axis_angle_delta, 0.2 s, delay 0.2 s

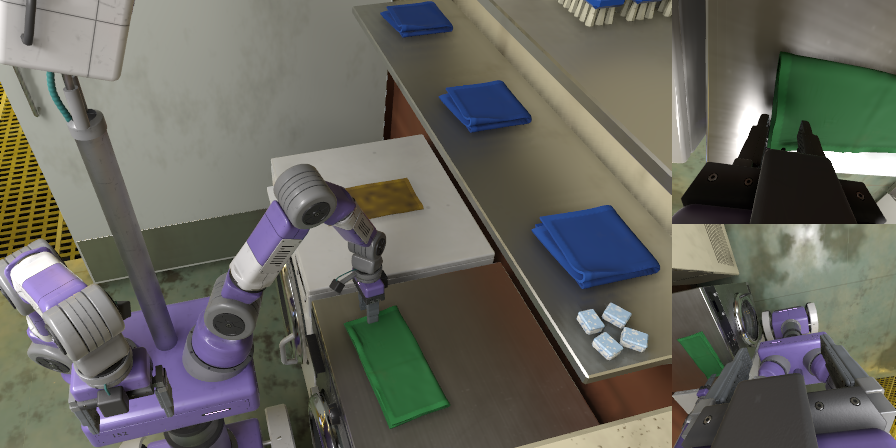R 363 10 1302, 0 0 -100, 0 -100 0, 94. L -15 497 892, 15 1 -99, 98 9 15, 41. Camera 835 198 2091, -69 17 -70, 25 97 0

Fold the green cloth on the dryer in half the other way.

right position: 0.0 0.0 0.0
left position: 0.1 0.1 -2.6; rotation: 0.05 -0.50 0.86 1.7; gripper: 3.2
